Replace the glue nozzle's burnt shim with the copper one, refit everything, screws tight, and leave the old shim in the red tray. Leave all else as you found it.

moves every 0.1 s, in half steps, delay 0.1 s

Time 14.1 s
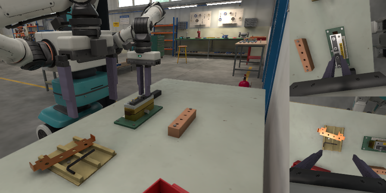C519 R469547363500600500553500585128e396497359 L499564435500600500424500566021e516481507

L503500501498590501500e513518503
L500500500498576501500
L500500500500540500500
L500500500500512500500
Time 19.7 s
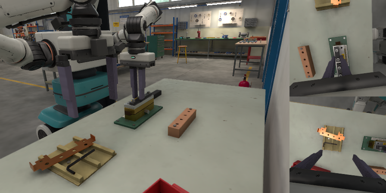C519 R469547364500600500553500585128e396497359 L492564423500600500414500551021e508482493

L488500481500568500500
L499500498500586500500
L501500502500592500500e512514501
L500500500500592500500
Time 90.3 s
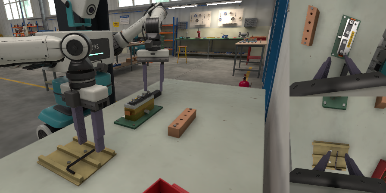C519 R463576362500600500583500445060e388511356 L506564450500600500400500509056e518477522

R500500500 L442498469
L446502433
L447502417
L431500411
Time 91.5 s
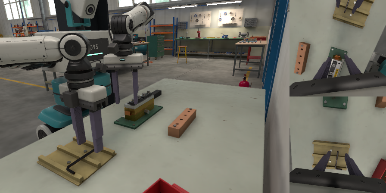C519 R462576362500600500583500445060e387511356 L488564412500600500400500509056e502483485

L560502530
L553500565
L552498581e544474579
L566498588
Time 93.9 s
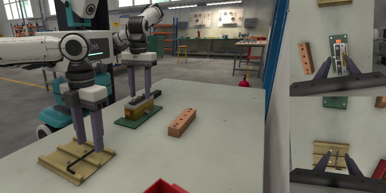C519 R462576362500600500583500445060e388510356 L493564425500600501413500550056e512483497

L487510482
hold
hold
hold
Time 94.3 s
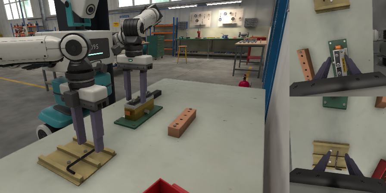C519 R463576362500600500583500445060e388510356 L492566423500600500414500551056e511484494

L502500499499500498460
L500500500500500500460
L500500500500500500460
L500500500500500500467
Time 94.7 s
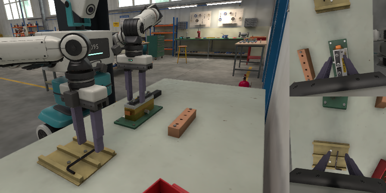C519 R463576362500600500583500445060e388510356 L492566423500600500414500551024e511484494

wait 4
L500500500500500500490
hold
hold
L500500500500500500537
hold
hold
hold
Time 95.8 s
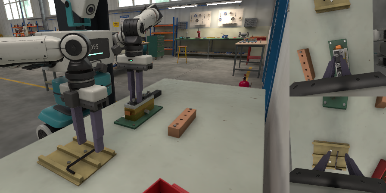C519 R463576362500600500583500445060e388510356 L492566423500600500414500551019e511484494

hold
hold
hold
hold
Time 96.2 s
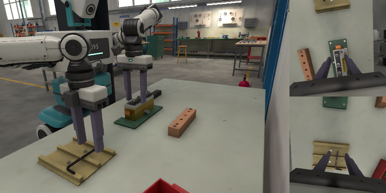C519 R463576362500600500583500445060e388510356 L492566423500600500414500551056e511484494

L507496510500498500500e501490511
L519488524500494500500
L532486542500488500500
L547492559500482500500
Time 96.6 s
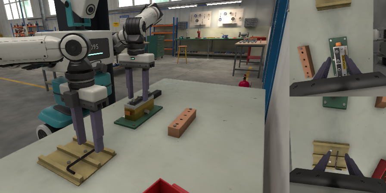C519 R462576362500600500583500445060e388510356 L496564428500600500412500547056e513481500

L556498572500480500500
L558500576500480500500
L553500565500476500500e519492569
L546500547503472501500e508492547
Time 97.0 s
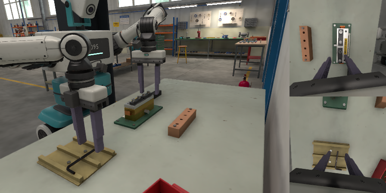C519 R463576362500600500583500445060e387511356 L508564444500600499405501531056e519480517

L537500529503470501500
L531500518500468500500
L521500512500474500500
L509500504
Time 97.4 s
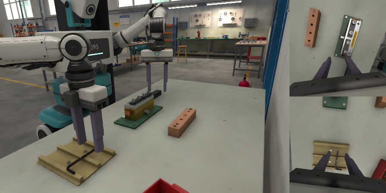C519 R463576362500600500583500445060e388511356 L515564449499600499400500510056e520479522

L503500501
hold
hold
R500500500500502500460 L458500505499500498474
L419500504
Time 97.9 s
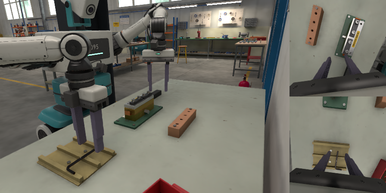C519 R463576362500600500583500445060e388511356 L514564449500600499400500509056e519478522

L421498472502500499500
L440500434
L447502417e468500413
L432500413e463504413
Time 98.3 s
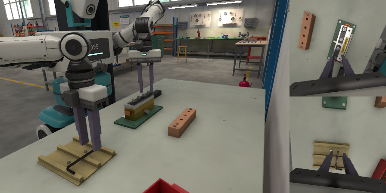C519 R463576362500600500583500444021e388511356 L501564441503600500400503508034e513476509

L433500415e461512417
R500502500 L428500413e459518418
R498512501 L439500414e454520422
R498522501 L431500416
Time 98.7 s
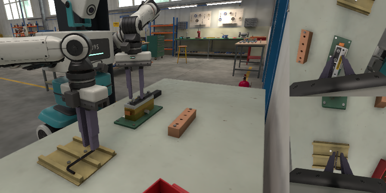C519 R463576362500600500583500444020e388511356 L489563422502600500400502508031e504479490

R498526501 L488500444
R498524501 L518500478
R501514502 L558498527
L560500566
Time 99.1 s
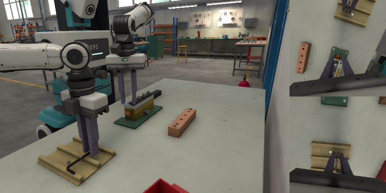C519 R462582362500600500583500444020e388512355 L489564414501600501400501509030e504482488

L555500582498500501500
L566500588
L567500585e536482585
R500500500 L571500588
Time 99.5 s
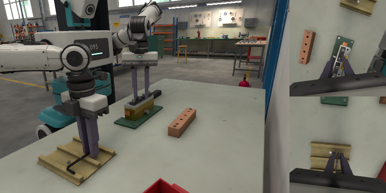C519 R462582363500600500583500444020e388512355 L498564431498600499400498510032e514479506

L559498587
L566498583
L512502556
L478500522
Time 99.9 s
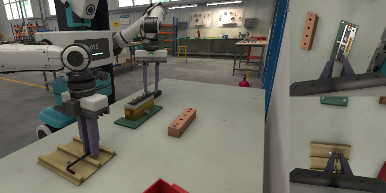C519 R462582363500600500583500444020e388513355 L509564448499600499400499509030e519478522

L444500472
L445498434e471490423
L450500418e464496411
L433500411
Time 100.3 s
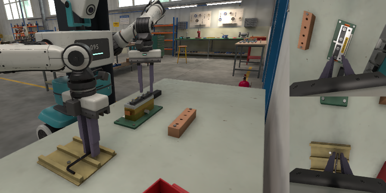C519 R463582363500600500583500444020e388512355 L501564441502600500400502508034e513476509

L432500413
L428500411
L440500416
L431500416
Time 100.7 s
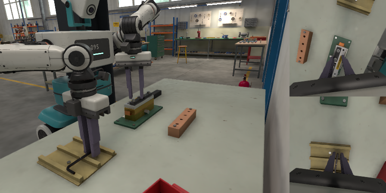C519 R463582363500600500583500444020e388512355 L490564422502600501400502508031e504480490

L487500442
L520502477
L560500526
L558500567e547480568
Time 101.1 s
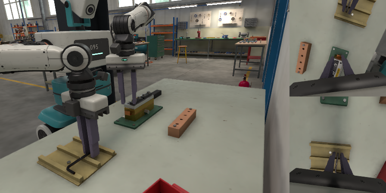C519 R462582363500600500583500444020e387512355 L489564414501600500400501509030e504483488

L552498581
L568498587
L568500587
L571500588
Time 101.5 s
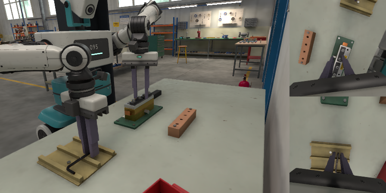C519 R462582363500600500583500444020e388513355 L498564431497600499400498510033e514479507

L558498585
L571498583e517490579
L540502554
L534500519
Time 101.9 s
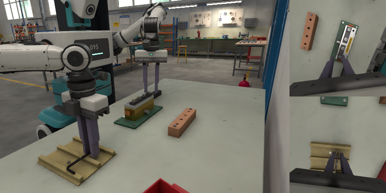C519 R462582363500600500583500444020e388513355 L510564449499600499400499509030e519478523

hold
hold
hold
hold
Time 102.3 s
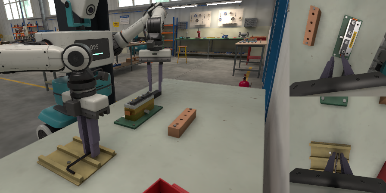C519 R463582363500600500583500444020e388513355 L512564449500600500400500509030e519478522

R500500500500500500480
hold
hold
hold
hold
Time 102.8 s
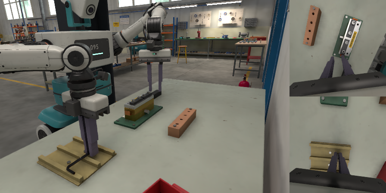C519 R463582363500600500583500444005e388513355 L512564449500600500400500509030e519478522

hold
L483500502
L456500506
R500484500 L440500487
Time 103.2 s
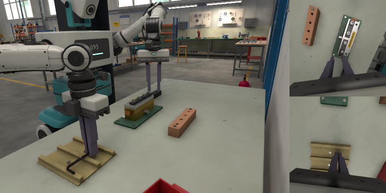C519 R463582363500600500583500444005e388513355 L507564450500600500400500509030e518477522

R500456500502502499500 L444498450
R504440503505510497500 L448500423
R508440507509522496500 L439500401
R510452506514530493500 L423502400e462508410
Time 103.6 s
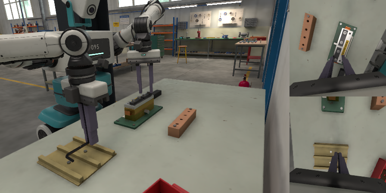C519 R464571364502600503578501437005e387510356 L497564437501600501400501508030e513477507

R509460509516534492500 L435500410
R513468513515532495500 L421500414
R515474513516532496500 L432502413
R513478512518532496500 L462502432
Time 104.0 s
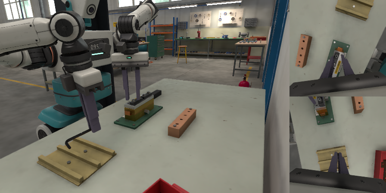C519 R467563366509599515560507420005e387509356 L487564418503600501400503508033e503480488

R513478512518532496500 L504500455
R510478511519532497500 L544502503
R515478513520532499500e492494502 L561500550
R515478513520530499500 L556500577
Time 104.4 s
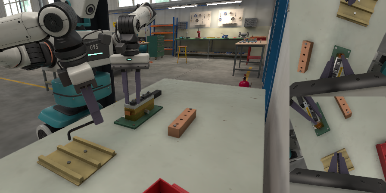C519 R470558369516595526538518409005e385508356 L492564417500600500400500509032e506482490

R513476512519530502500 L558498585e543478581
R515478513519530502500 L575498592e538478584
R518478513521530503500 L563500589
R514478511521530503500 L576498585
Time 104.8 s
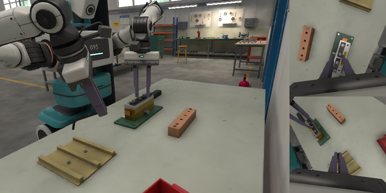C519 R473553371522591536516533407005e385508356 L502564436499600499400499509033e515478509

R513478512522528504500 L565500586
R515478513522528504500 L554486567
R515478513523528506500 L538460535502496495500
R516478510523528506500 L508446498496488500500
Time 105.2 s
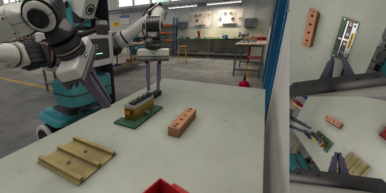C519 R476548374528584546495549413005e385508356 L512560449499600498400499508030e519478524

R512476510523526506500 L483456484490480507500
R512476510524526508500 L477470480486474512500e493486517
R513476512525526510500 L479480479486470512500e496490518
R513476512525526510500 L478484478485470514500e501498520
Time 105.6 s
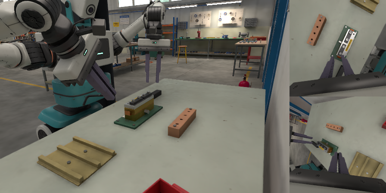C519 R478543377533577555474563427005e385509356 L507552445493599488401492489030e517475527

R513476512525524510500 L476484479486472516500
R516484519520518508500 L479484479486472516500
R523496533 L478484478486472516500
R531506549 L476486479487472518500
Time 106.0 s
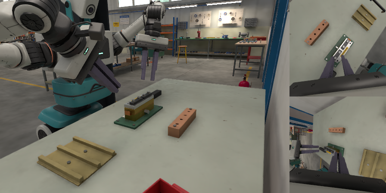C519 R482539381536571560462570440005e386509356 L502549440485596475407478470030e518475532

R538510564500500500500e521490501 L477484480487472520500
R543510572 L479484479487474520500
R545510576 L478484478488474521500
R546512575 L476484479489474523500
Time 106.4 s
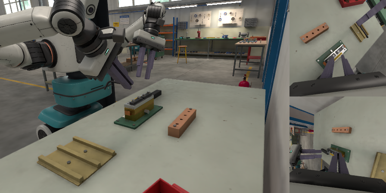C519 R491542397536571560461570440005e393507356 L497545435478590462420461454030e519476535

R546510573 L479484479489474523500
R539508565 L479484479489476523500
R529506550 L477484480492476524500
R518504531 L479482479492476524500
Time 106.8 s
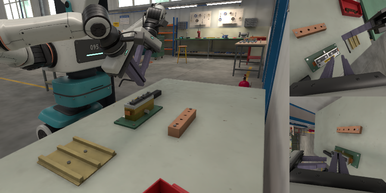C519 R500544411536571560461570440005e402505357 L492542431471582451439444444030e520477538

R506502513 L476482479490478525500
R501500502 L474492475492480524500
L471506468494482523500
L474516466496488518500
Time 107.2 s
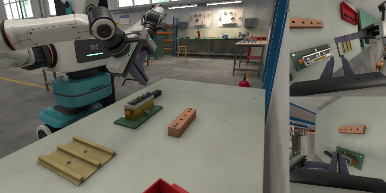C519 R501544413536571560462570440005e403505357 L486540425465573441460431439030e520479538

L481522471
L486524476
L487524479
L493518486
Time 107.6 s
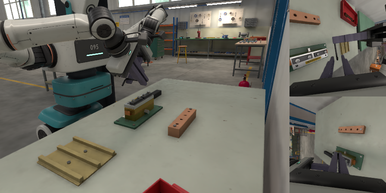C519 R501544413536571560462570440005e403505357 L483545419464571440464430439030e521480532

L496508493
hold
hold
L500500500500500500470
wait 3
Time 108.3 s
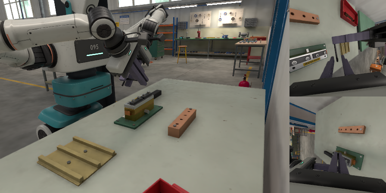C519 R501544413536571560462570440005e403505357 L482546418464571440464429439030e521480530

hold
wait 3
R500500500500500500518
hold
hold
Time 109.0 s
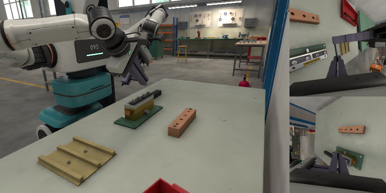C519 R501544412536571560462570440005e403505357 L482546418464571440464429439005e521480530

hold
hold
hold
R496492493
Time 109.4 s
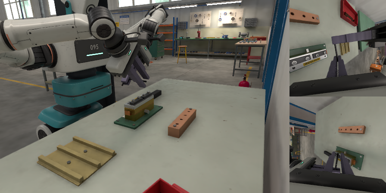C519 R501544412536571560462570440023e403505357 L482546418464571440464429439005e521480530

R487474478
R475464459e470486499
R463464440
R457476428 L506504508507496496500
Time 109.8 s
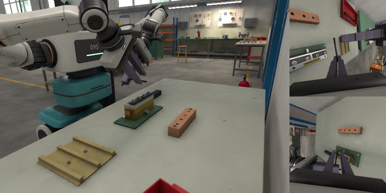C519 R496537404537571560462570440023e397503357 L482546418464571440464429439005e521480530

R453496423 L519510520519490493500
R452508421 L527512527528484488500
R453512423 L529512530530482487500e453442483
R457512432 L529514532530482487500
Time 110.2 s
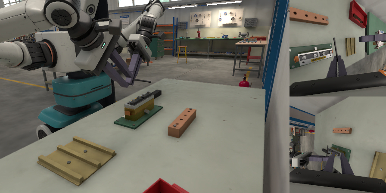C519 R485538386537571560462571440023e388507356 L487549424475583450466444424005e514470528

R467508447 L529514532529482486500
R480504465 L531512531528482484500
L531510531528480484500
R499502498 L529510532527480482500
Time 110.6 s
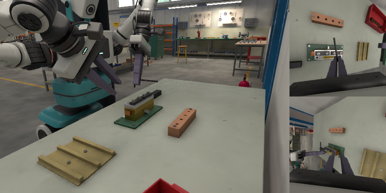C519 R480539378537571560462571440023e385509356 L494551431491594467474466410005e504462523

L529510532525480483500
L529510532524480481500e465482470
L531510531524480481500e475490472
L529510530521480480500e477494471
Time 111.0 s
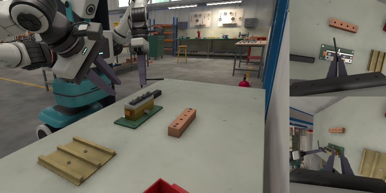C519 R480539378536571560462570440023e385509356 L501554438508599485485487402005e497457517

L529510530520480481500e481498471
L523512524517486485500e487500473
L513518513511492490500e493502477
L505520506
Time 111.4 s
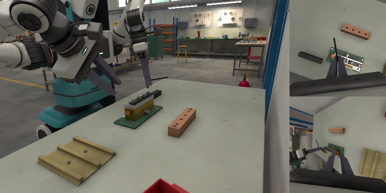C519 R480539378536571560462570440023e385509356 L506556443520598499495500400005e494457511

L502518504
L501512502500500500500
L499508498
L497506499
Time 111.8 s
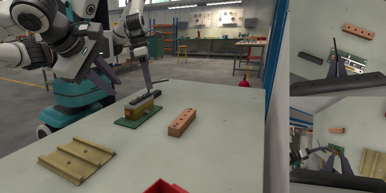C519 R480539378536571560462570440023e385509356 L506559443520598499496500400005e494458510

L496504504
L493504504
L493504499
L494504496502500508500
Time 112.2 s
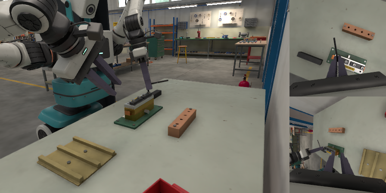C519 R480539378536571560462570440023e385509356 L505560443521598499496500400005e493457510

L497506499501500520500
L498506501501500529500
L500506500500500531500
L500506500501500524500
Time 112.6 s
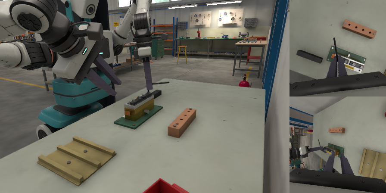C519 R480539378536571560462570440023e385509356 L506560443504600500496500400005e503463513

hold
L498504501499500503500
hold
hold
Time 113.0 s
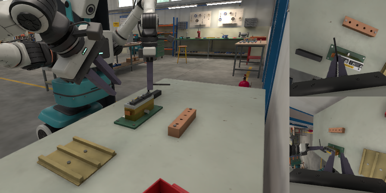C519 R480539378536571560462570440023e385509356 L506560443499600500497500400005e505465514

L497504499503514501500
L496506500503526501500
L496506500500528500500
L496506500498528501500
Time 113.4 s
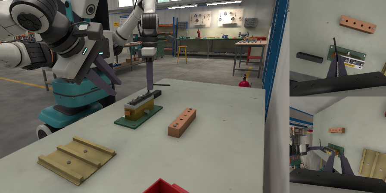C519 R480539378536571560462570440023e385509356 L506560443500600500482500402005e506466513

L496504500501530502500
L496504500501530502500
L496502500501530502500
L496502500501530502500
